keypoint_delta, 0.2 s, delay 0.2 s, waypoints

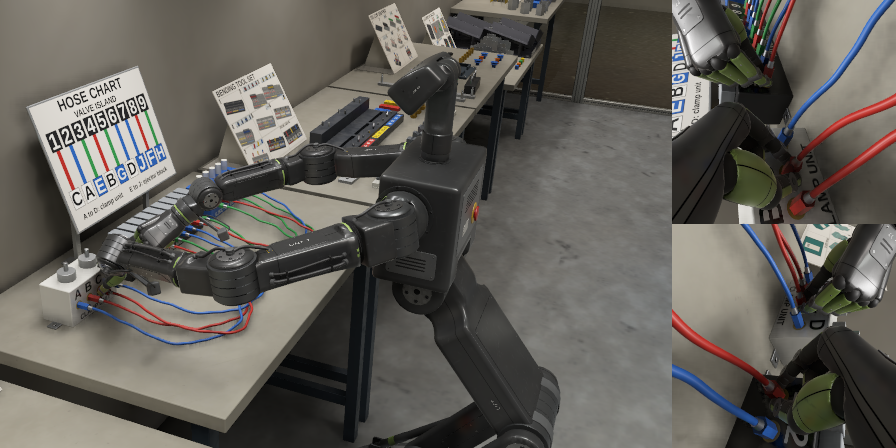R -420 903 1658, -58 78 25, -43 -3 -90, 0, tips 12 36 124, 17 57 125, 6 45 63, -10 43 56, -22 42 51. L -474 903 1520, -57 80 18, -26 3 -97, 1, tips 16 -36 124, 16 -58 125, 7 -45 62, -10 -43 56, -22 -42 51. Base. Camera 1804, 2 43 90, 100 -5 0

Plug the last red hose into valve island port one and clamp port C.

R496503508495498497499498505t507529486i505472486m500499501r501499500l501499501 L493502501499497504496498496t502470486i506528486m500500501r500500500l501501501 B500500500
